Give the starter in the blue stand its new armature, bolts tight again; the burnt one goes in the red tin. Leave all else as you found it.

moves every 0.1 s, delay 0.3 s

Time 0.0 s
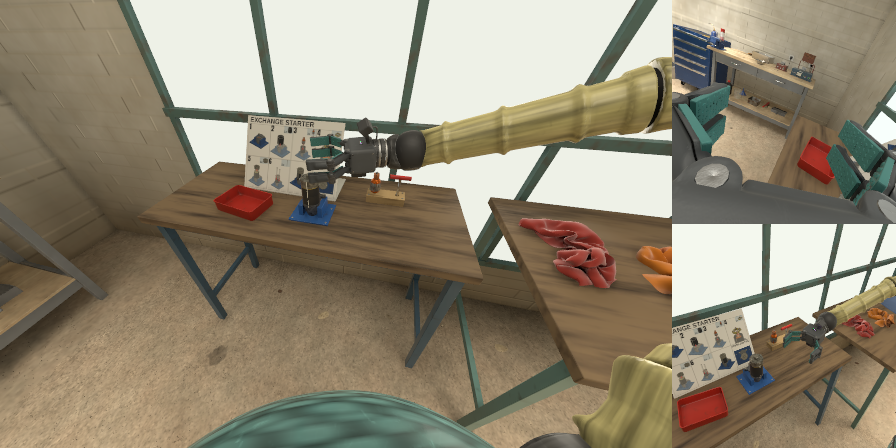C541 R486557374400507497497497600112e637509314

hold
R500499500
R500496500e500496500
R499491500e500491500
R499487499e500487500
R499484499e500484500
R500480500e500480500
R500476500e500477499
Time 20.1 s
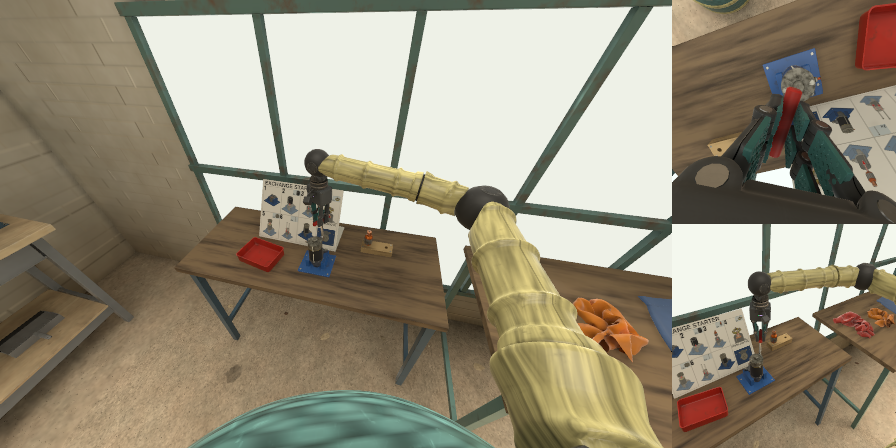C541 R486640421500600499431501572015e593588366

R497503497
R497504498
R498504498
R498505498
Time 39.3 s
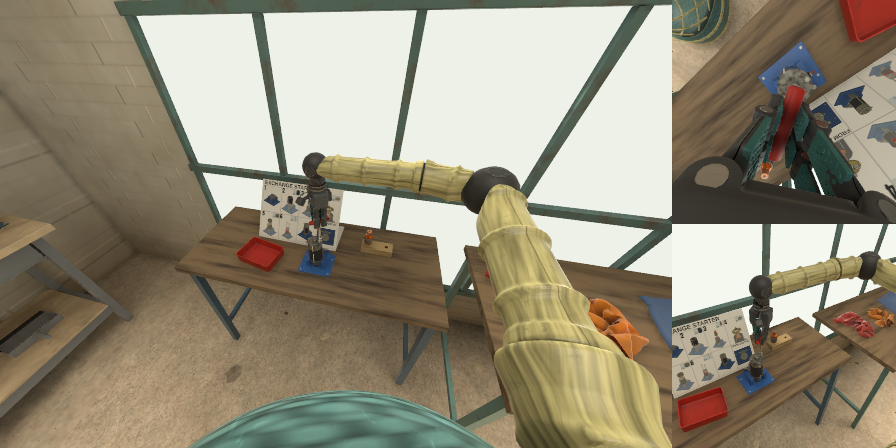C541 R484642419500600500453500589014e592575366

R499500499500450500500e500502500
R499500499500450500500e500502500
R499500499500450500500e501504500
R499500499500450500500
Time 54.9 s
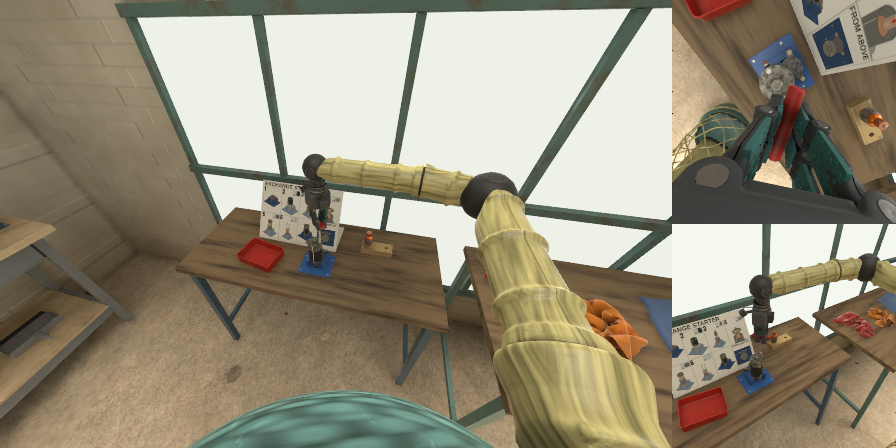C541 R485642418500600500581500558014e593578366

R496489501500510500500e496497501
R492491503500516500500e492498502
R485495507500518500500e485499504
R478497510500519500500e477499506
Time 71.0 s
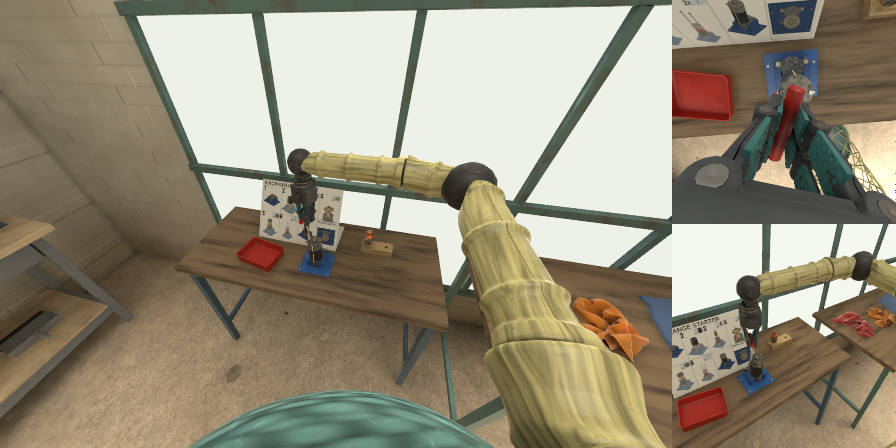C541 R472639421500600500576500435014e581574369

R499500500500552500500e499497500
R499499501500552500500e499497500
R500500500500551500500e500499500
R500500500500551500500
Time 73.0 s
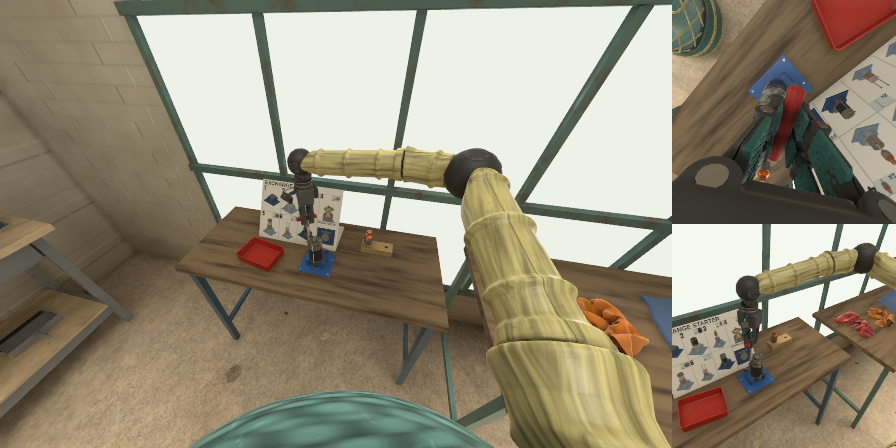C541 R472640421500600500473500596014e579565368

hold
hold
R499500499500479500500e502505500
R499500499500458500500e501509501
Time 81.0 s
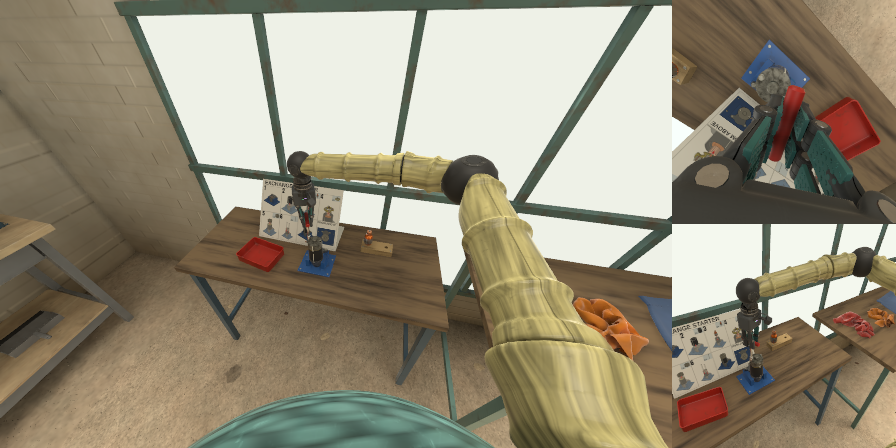C541 R472642421500600500404501471014e579569369

R499500498499450500500e501505500
R499500499499450500500e501505500
R500500499499450500500e502506500
R500500498499449501500
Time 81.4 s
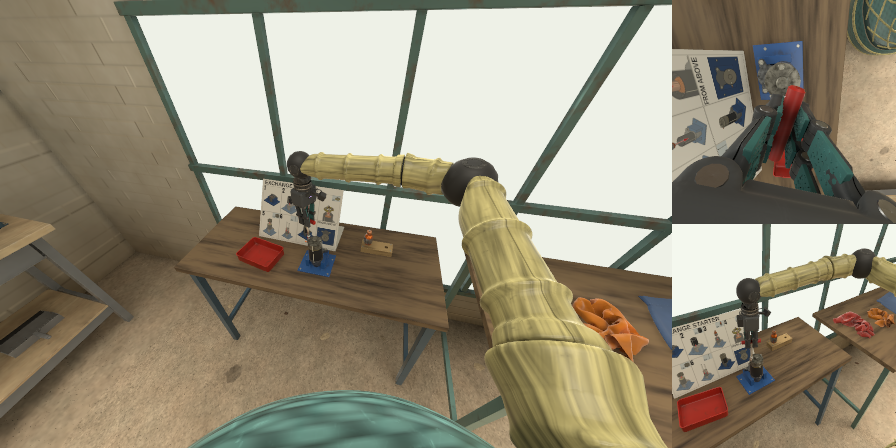C541 R472641421500600501452501412014e580571369

R500500499499449501500e502504500
R500500499499451500500e501505500
R500500499499451500500e502507500
R500500499499450500500
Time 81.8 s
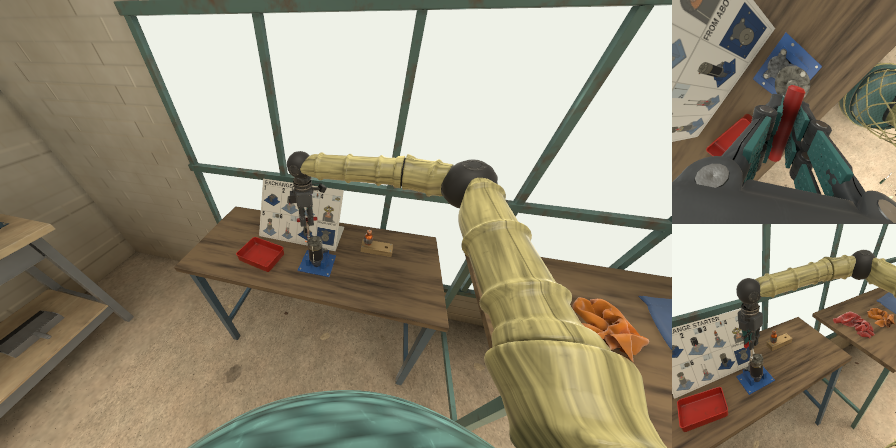C541 R472641421500600501526501403014e580572369

R500500499499450501500e502504500
R500500499499450500500e501505500
R500500499499450500500e501504500
R500500500498450500500e500503500
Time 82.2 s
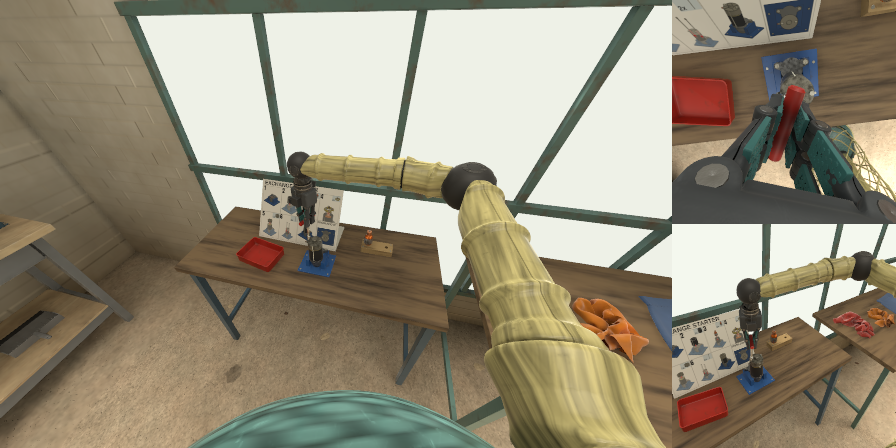C541 R472642421500600501585500447014e580574369

R500500500498450500500e500503500
R500500499499450500500e501505500
R500500499499450500500
R500499500499453500500e500502500
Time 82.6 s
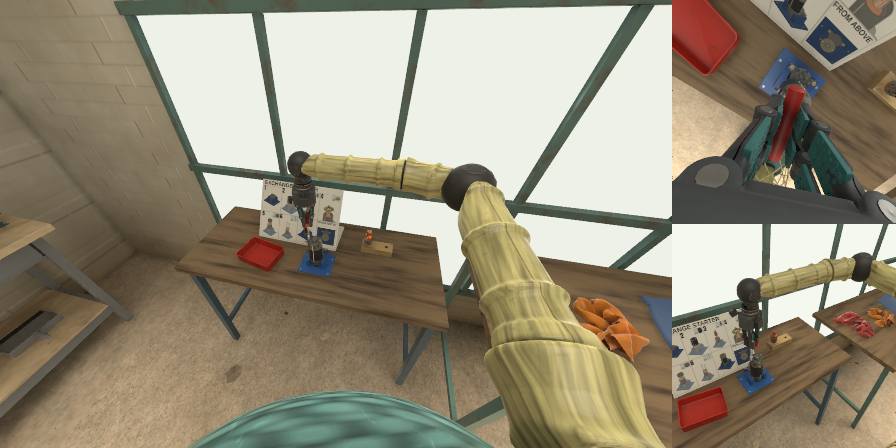C541 R473641421500600501598499519014e581574369

R500496500498472500500
R500492499499495500500
R500491499499516500500e500498500
R500495498500530500500e501500500
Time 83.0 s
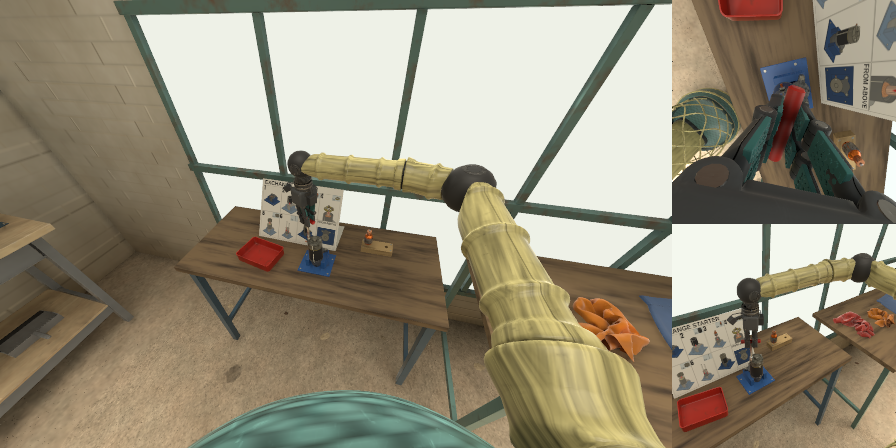C541 R473641421500600501563499578014e581575369

R500499499500541500500e500497500
R499500500500548500500e499496500
R499500500500551500500e499497500
R500499499501552500500e500497500
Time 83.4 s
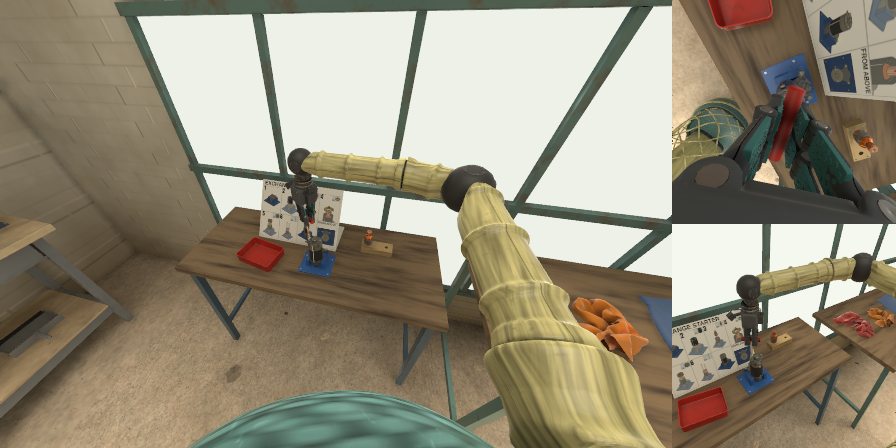C541 R473639421500600500583500556014e581575369

R500500499501552500500
R500499500500552500500e499496500
R499499500500552500500e499498500
R499500499500551500500e500500500
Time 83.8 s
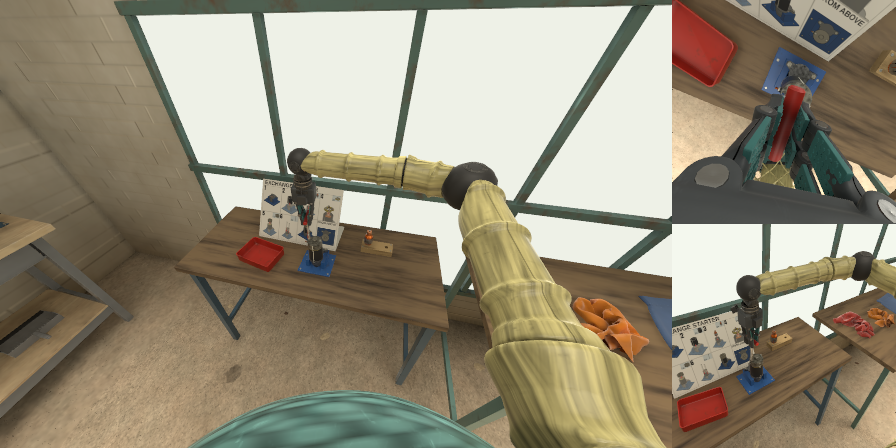C541 R473639421500600500599500483014e581573369

R499499499500551500500
R499499500500552500500e498495500
R499499500500552500500e499498500
R499500500500551500500
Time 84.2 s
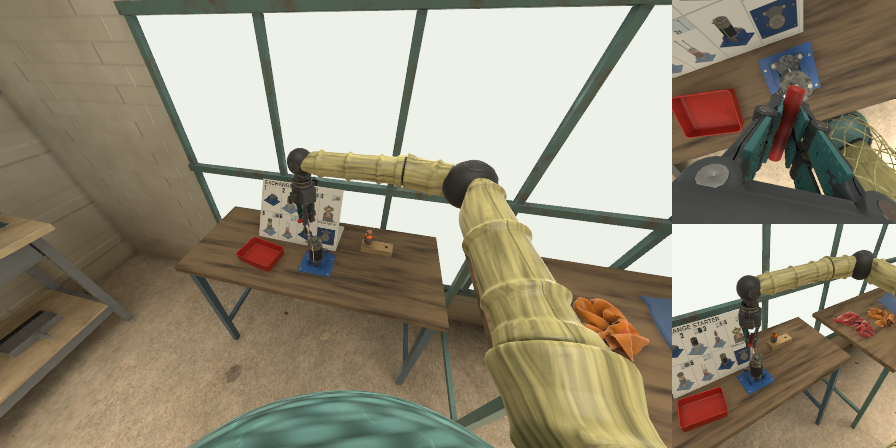C541 R472639420500600500558500419014e581572369

R499500500500551500500e498495500
R499500500500552500500e499499500
R500500500500552500500
R500499501500552500500e501495499
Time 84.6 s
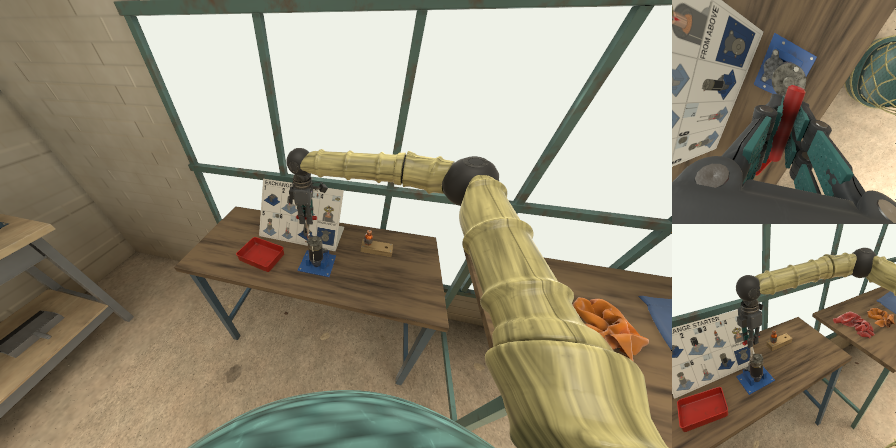C541 R472639421500600500485500401014e580570369

R500499500500551500500e499497500
R500500500500551500500e499497500
R499499500500552500500e498495500
R500499500500552500500e498494500
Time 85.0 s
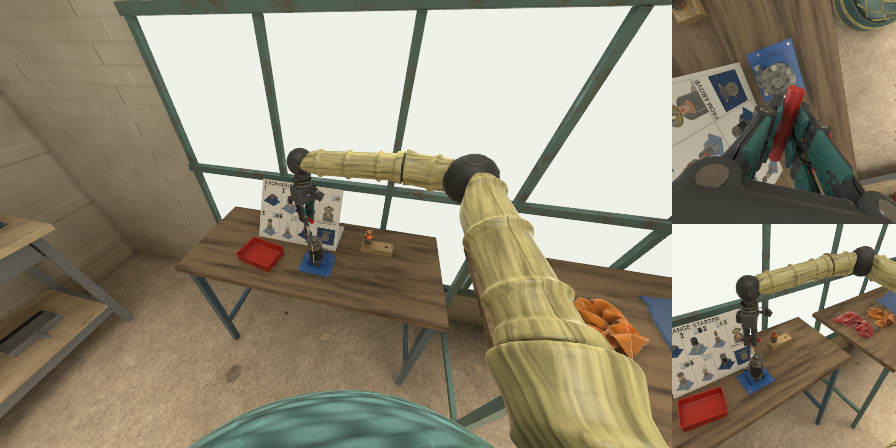C541 R472639421500600500419500441014e580568369

R500500500500551500500e500494499
R500500500500551500500e501497499
R500499500500552500500
R500499500500552500500e499492499
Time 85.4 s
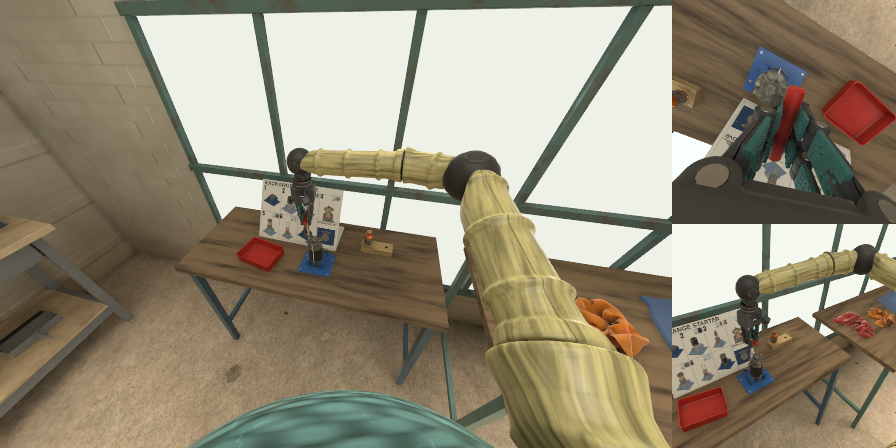C541 R472639421500600500401500514014e579566368

R500499499500552500500e501495499
R501500499500549500500
R501501500500531500500e499497500
R500503500500512500500
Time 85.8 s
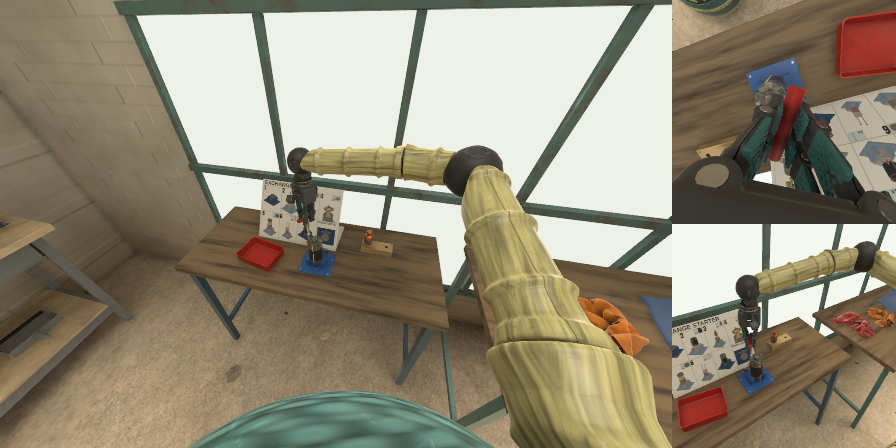C541 R472639421500600500440500580014e579563368

R499505500
R500506500
R500504499500500500500
hold
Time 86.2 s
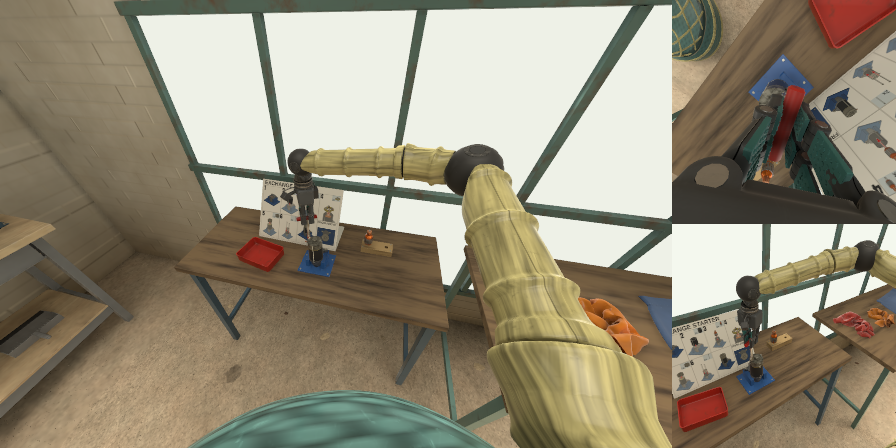C541 R472640421500600500474500597014e579563368

hold
R499500499499479500500e499505501
R499500499499457500500e500507501
R499500499499449500500e500507501
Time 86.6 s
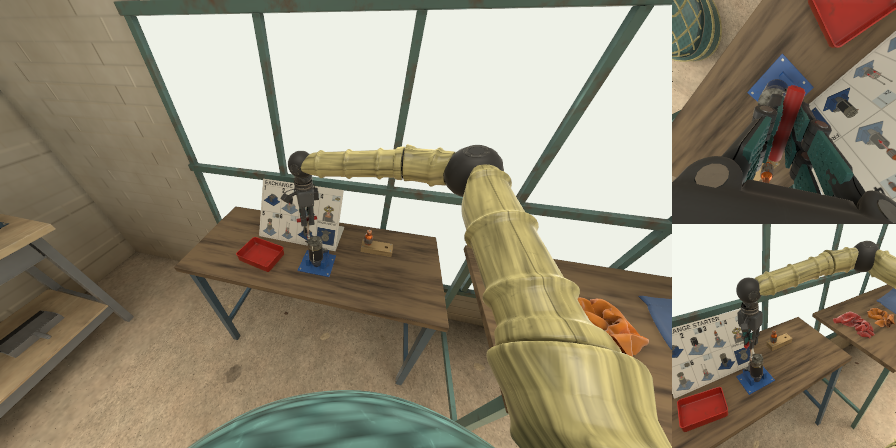C541 R472641421500600500474500597014e579563368

R499500499499448500500e500507501
R499500499499448500500e500508501
R499500499499449500500
R499500499499449500500e502507500
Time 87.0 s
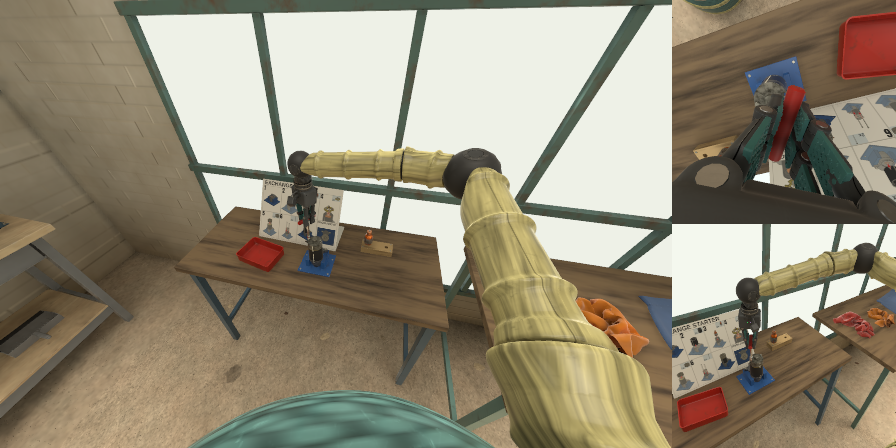C541 R472641421500600500424500565014e579565368

R499500498500448500500
R499500498499448501500e503506500
R499500498499449500500e503509500
R499500498499449500500
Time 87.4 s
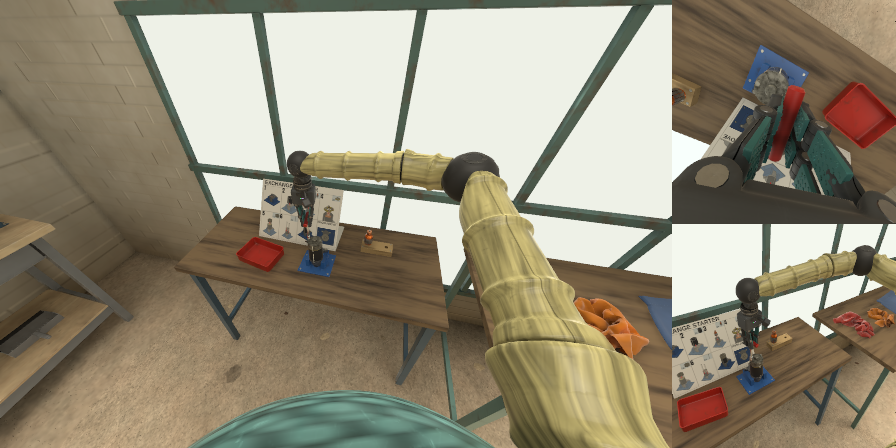C541 R472641421501600501400501493014e579567369

R499500499499448500500e501504500
R499500499499448500500e502507500
R500500499499449500500
R500500499499449501500e503506500
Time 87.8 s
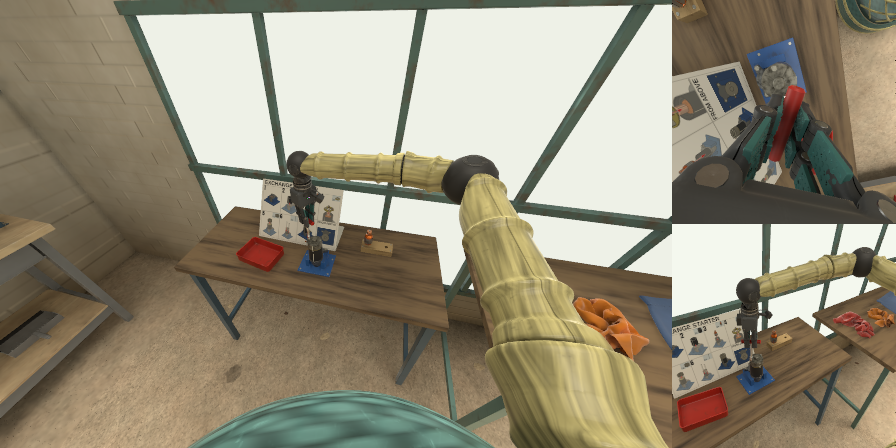C541 R472641421500600501434501425014e579569369

R500500498499449501500
R500500498499448500500e501504500
R500500499499449500500e502508500
R500500499499448500500
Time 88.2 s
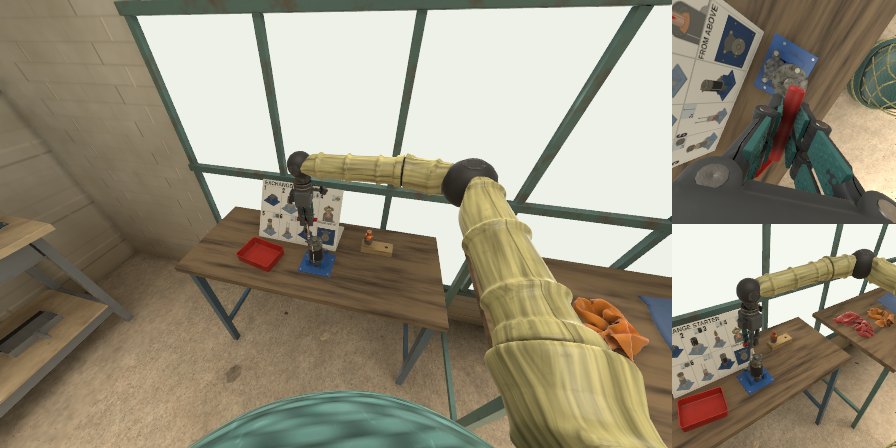C541 R472641421500600501505501400014e580571369

R500500499499448500500e501503500
R500500499499448500500e502507500
R500500500498449500500
R500500500498449501500e501503500
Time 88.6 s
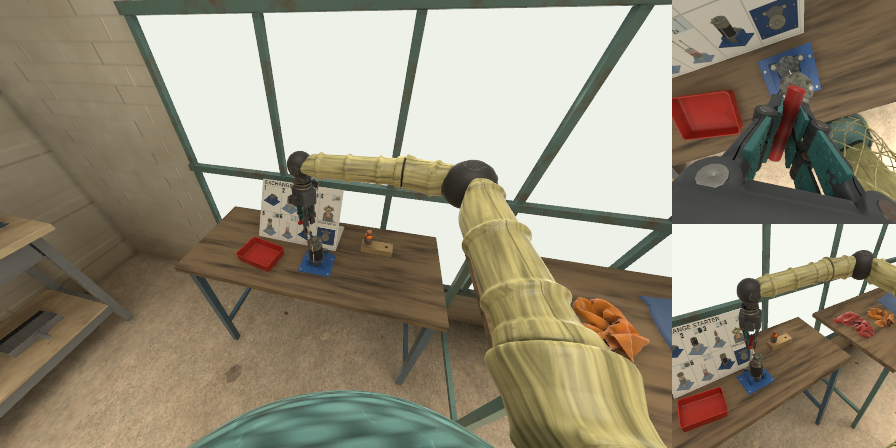C541 R472641421501600501574500432014e580572369

R500500499499449501500e502505500
R500500499499449500500e501505500
R500500500498448500500e500504500
R499500500498448500500e500505500
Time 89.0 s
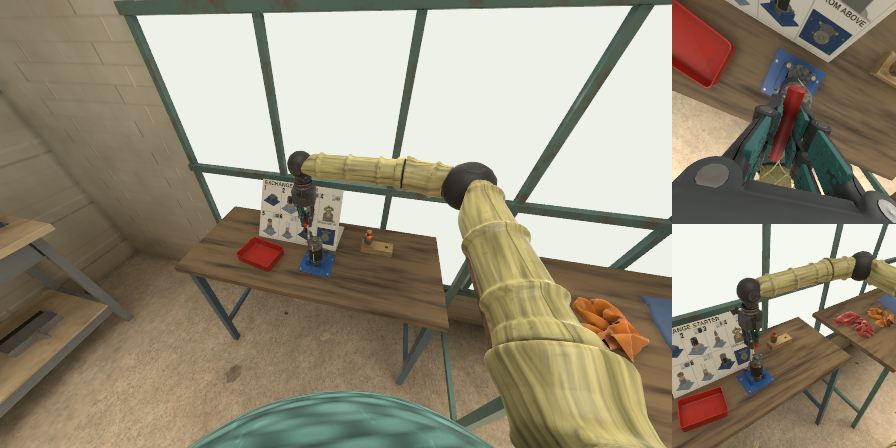C541 R473641421500600501600500503014e581573369

R499500499499452500500e501506500
R500500499499471500500
R500500499499490500500
hold
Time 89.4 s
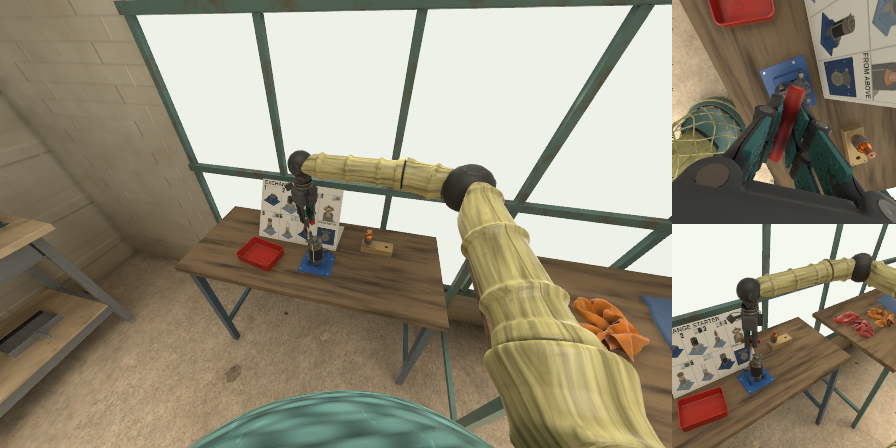C541 R473641421500600501569499572014e581575369

R500500499499500500500
R500499499
R500495499499503500500
R500491499499509500500
R500491499499523500500e499496500
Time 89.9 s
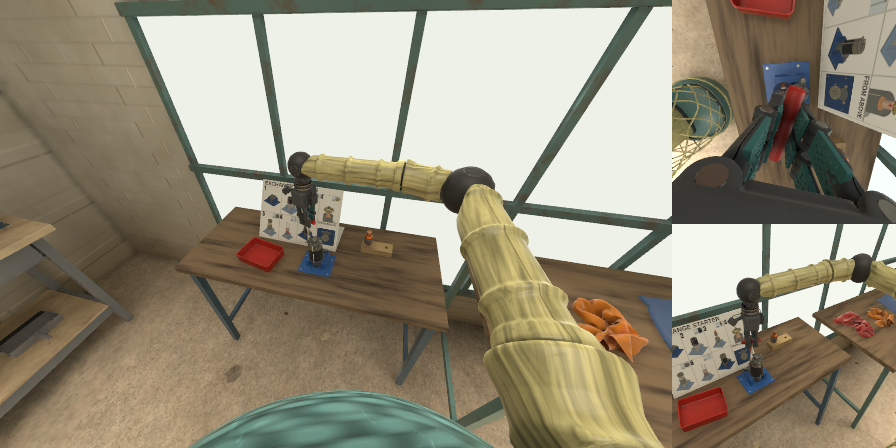C541 R473642421500600501556499583014e581576369

R500495499500537500500e499496500
R500499500500543500500e502497499
R500499500500543500500e500498500
R500498499500543500500
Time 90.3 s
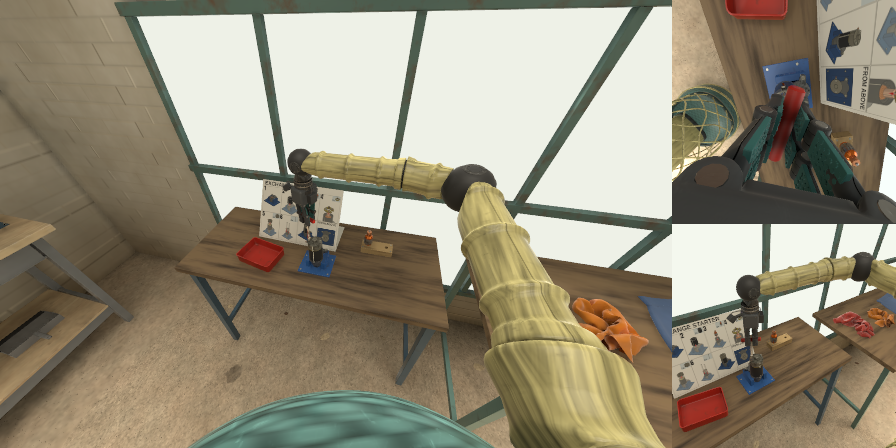C541 R473639421500600500569500572014e581575369

R499498499501544500500e500498500
R499497499501544500500
R500498499500541500500e500498500
R500496500500529500500
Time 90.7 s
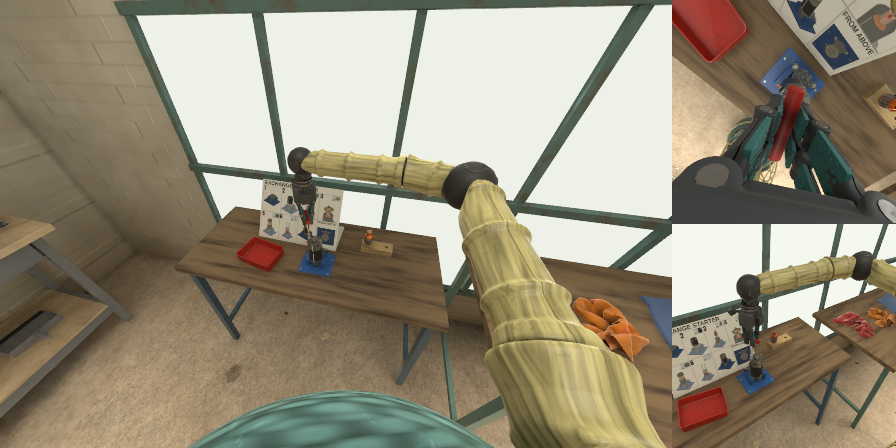C541 R473638421500600500599500516014e581573369

R500494500500517500500
R503492501500512499500
R509493502500512499500
R523496506501514498500e514498497
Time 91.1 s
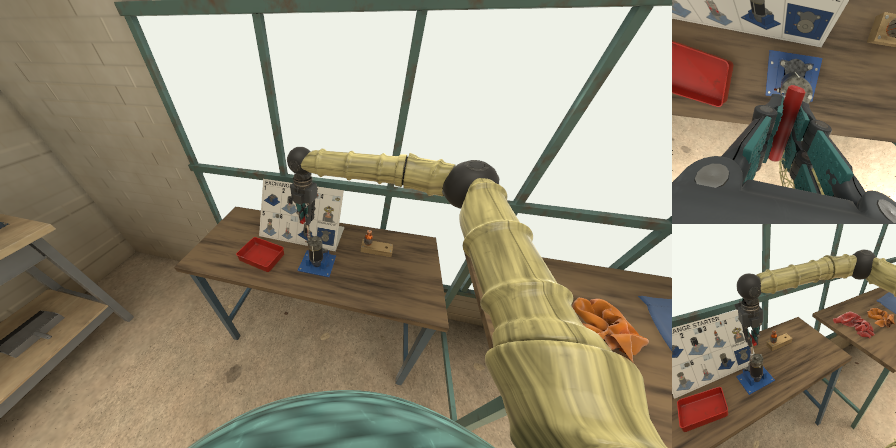C541 R473638420500600500592500460014e581572369

R536499510501516497500e521497495
R543500512501518496500e523496494
R546500513501518495500e524495493
R546501513502518495500e525496492
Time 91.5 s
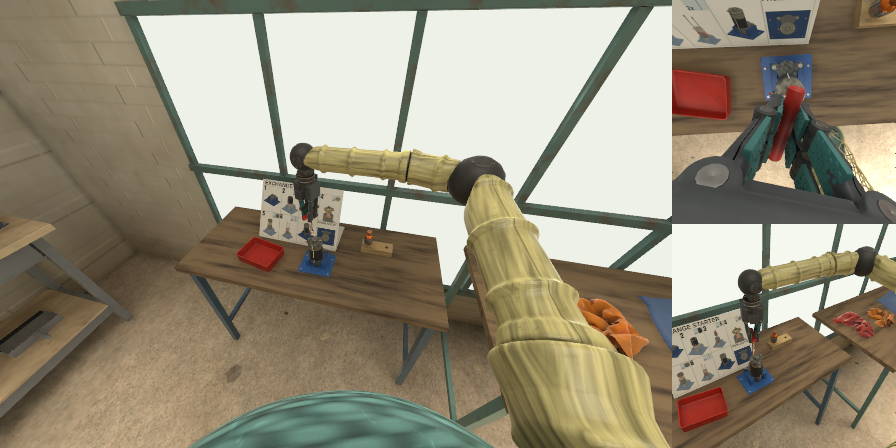C541 R478635422502600501582499443014e584569368

R547502513502518495500e524497492
R549504513502518495500e523498492
R551505514502518495500e524499491
R551506514501518495500e522499491
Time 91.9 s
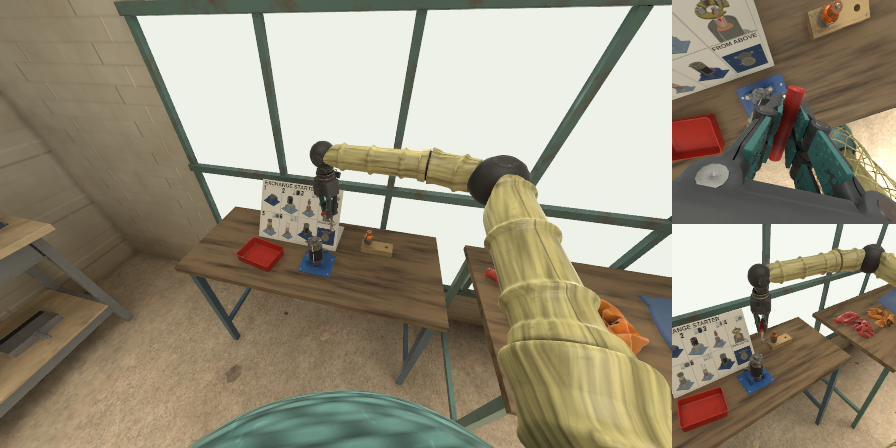C541 R497635428508600502563496422014e595567365

R550505514501519495500e519500492
R550505515502519495500e520501491
R549507514502518495500e518503492
R546514512502518495500
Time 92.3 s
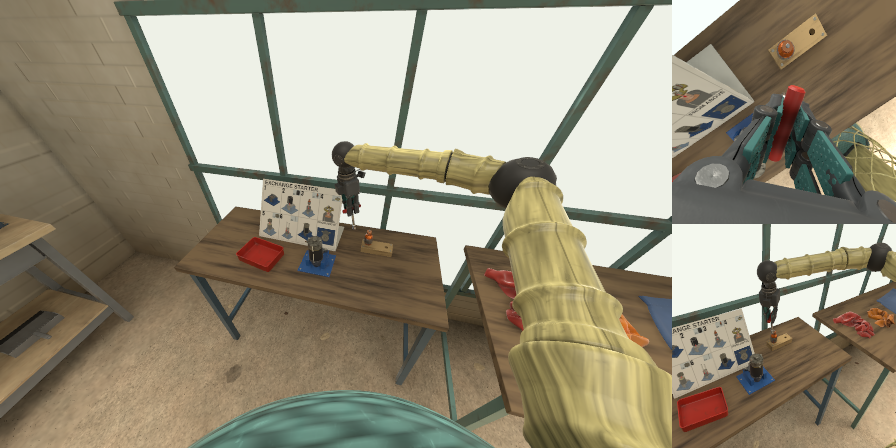C541 R519638434515599501539495408014e605567361

R539523510502518495500
R530535509502518495500e503516500
R520544506501516496500e498523503
R512549503501514496500e495523503
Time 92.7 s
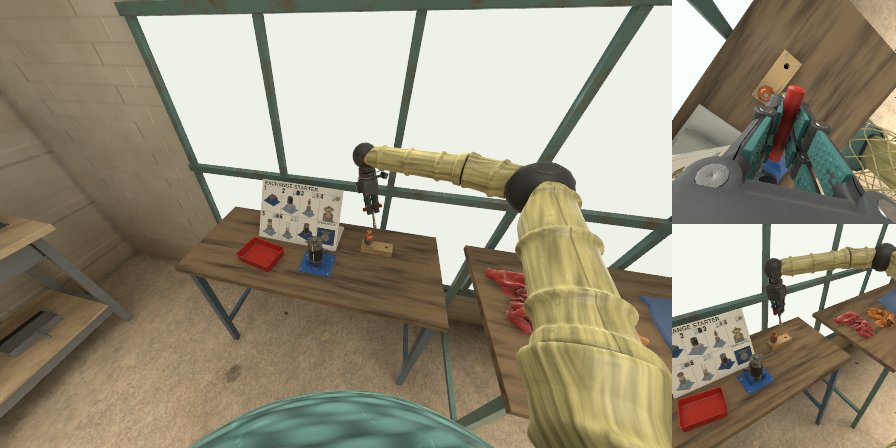C541 R540642441522598498512495401014e612569358

R506547501502512497500e492522505
R502537500502509498500e493518504
R501523500501506499500e495510502
R500511499e498507501
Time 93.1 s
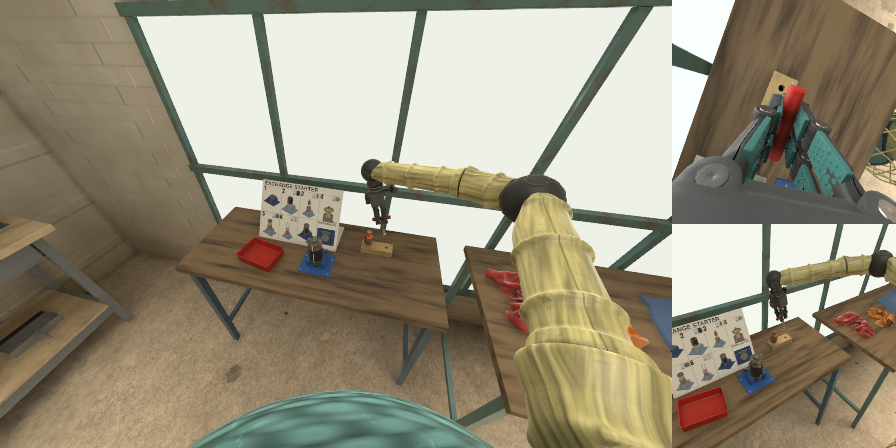C541 R551660444527596493486497401014e612577359

Re499502501
hold
R499498500
hold
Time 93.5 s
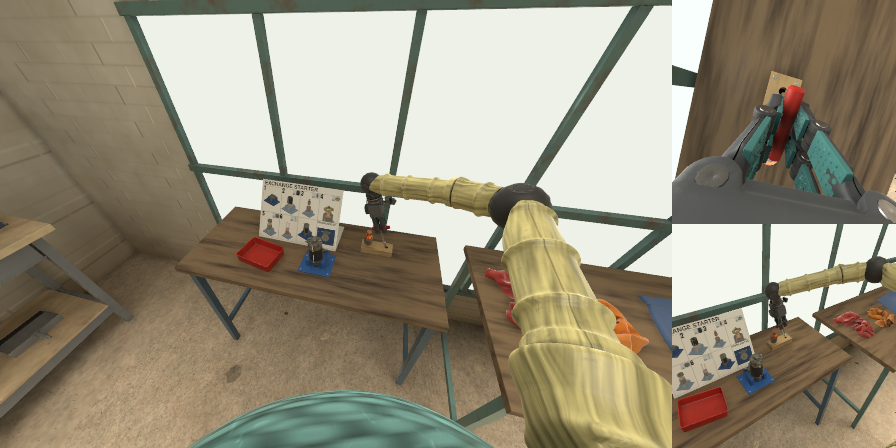C541 R552672444528596492477499403014e610582360

hold
hold
R499499500
hold
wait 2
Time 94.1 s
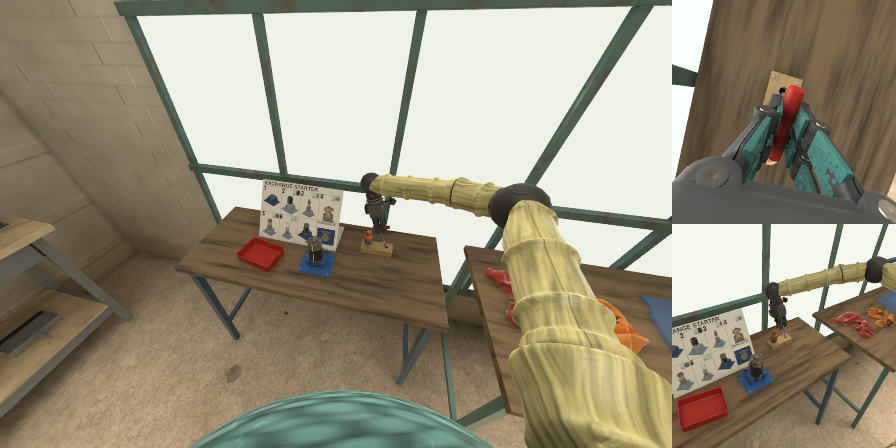C541 R552672444528596492477499403014e610582360

R505503499
R510507498
R508508498
R502506500
R497503500
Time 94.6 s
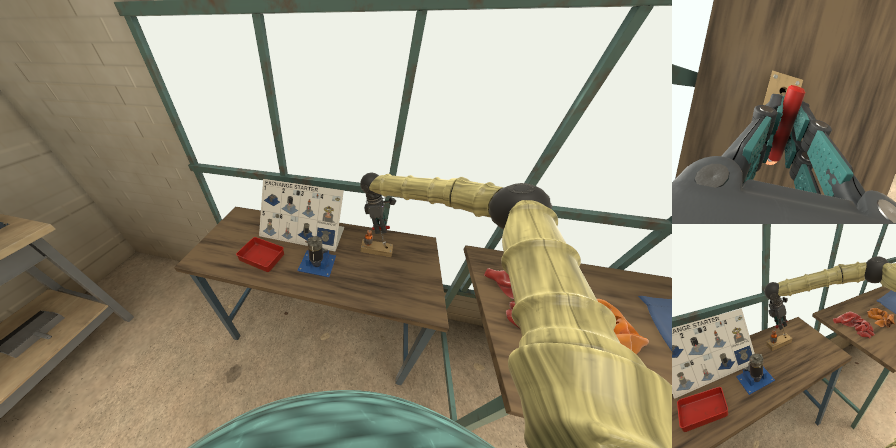C541 R552672444528596492477499403014e610582360

R496501500
R497500500
R498501500
R500501499501500502500
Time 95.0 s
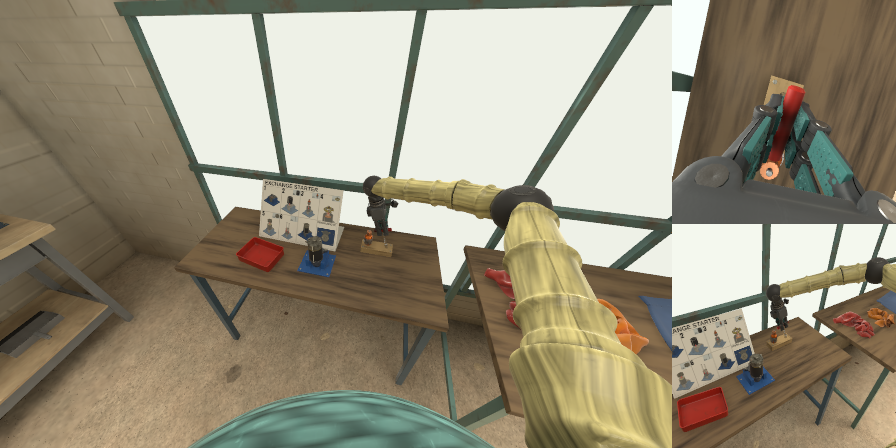C541 R554675444528596492477499403014e611583360

R503501499502500505500e513504494
R506501498502500507500
R507502498502500508500
R505502498
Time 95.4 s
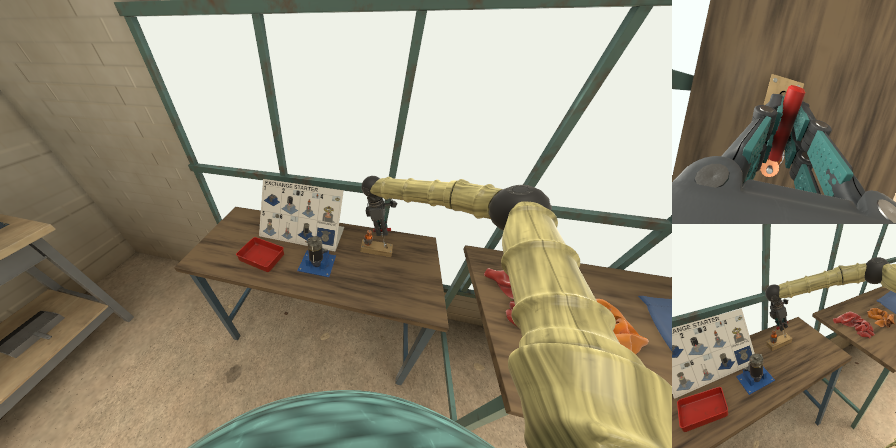C541 R553675444528596493477499403014e611583360

R501499500500500502500
hold
hold
R500499499
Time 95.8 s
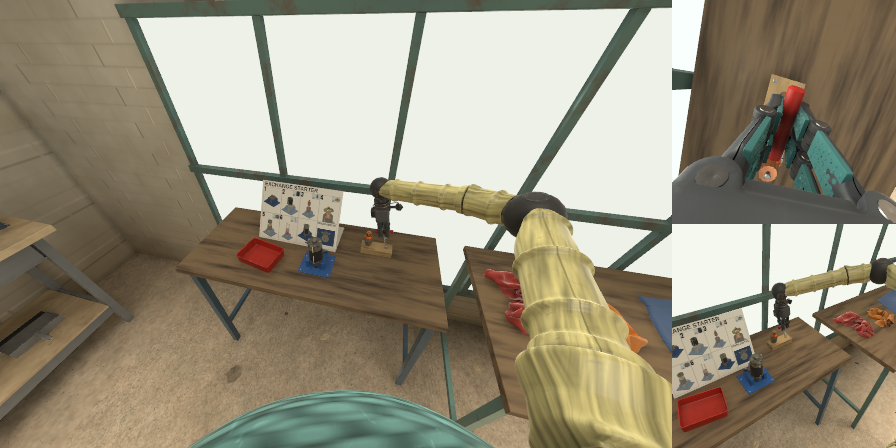C541 R556677443519598495477500403014e617586356

R502500499500500502500
R504500498501501504500
R505500498501501504500
R505500498501500504500
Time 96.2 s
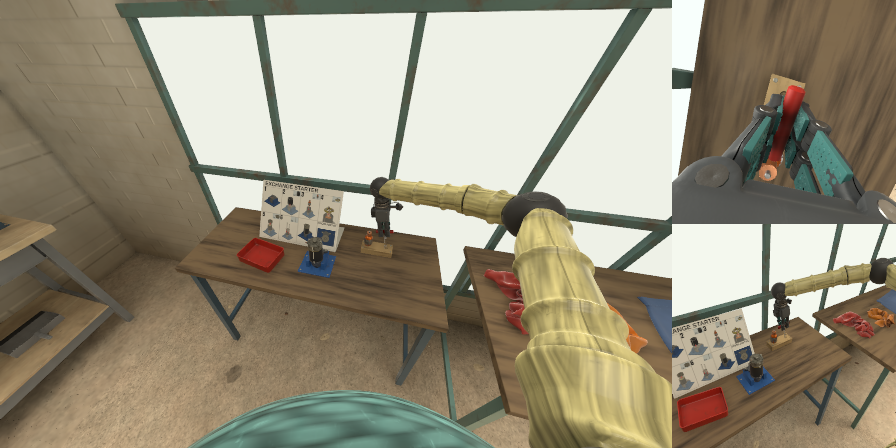C541 R556677443519598495477499403014e618586356

R504501498501500504500
R504502498501500503500
R503503499500500502500
R502505499500500501500
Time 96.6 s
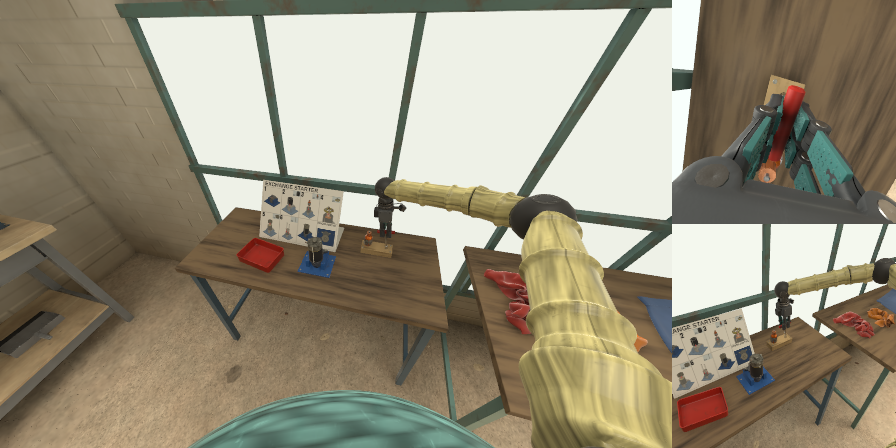C541 R558677443513599496477499403014e622586354

R501505499500500501500
R502505499500500502500
R503504499501500504500
R503503498501500504500
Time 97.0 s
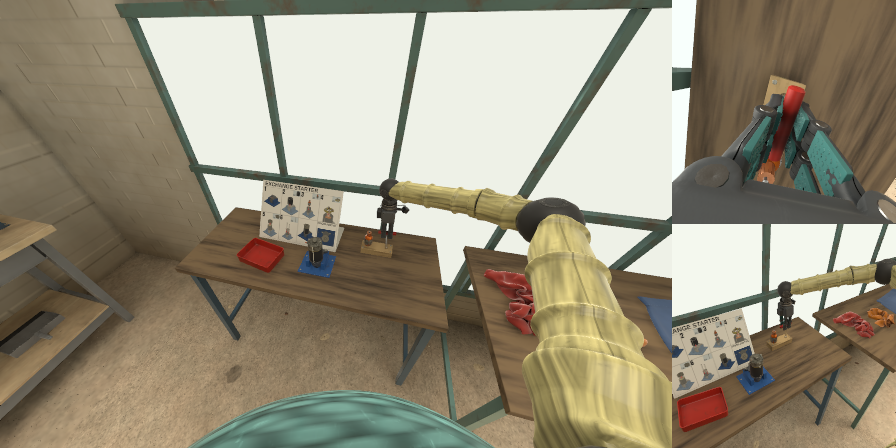C541 R559678443508600497477499403014e625587352

R502503499501500503500
R501505499500500502500
R501505499500500502500e503507498
R500503499
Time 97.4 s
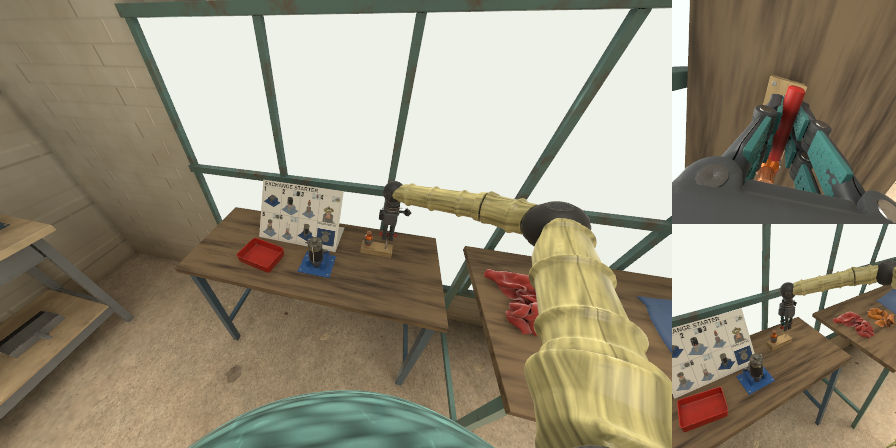C541 R561680442503600499477499403014e628589350

R500501499
hold
hold
R499499500500500500526
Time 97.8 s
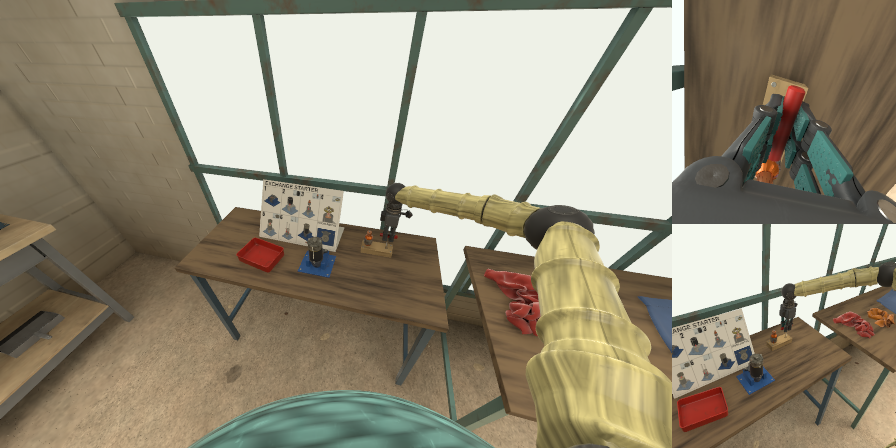C541 R561682442500600499477499403014e629590349

hold
hold
R500500499
hold
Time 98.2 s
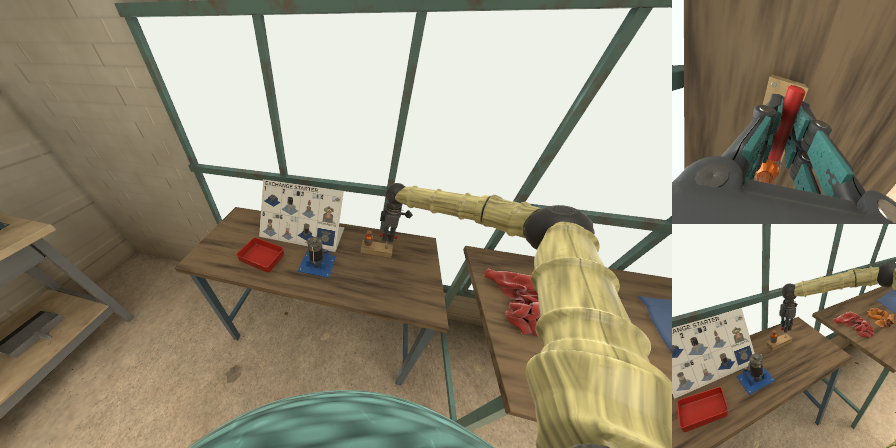C541 R561682442500600499477499403019e629590349

R500492499
R499481500500500500540
R495470499501500500500e504488498
R490464497503500501500e506487497
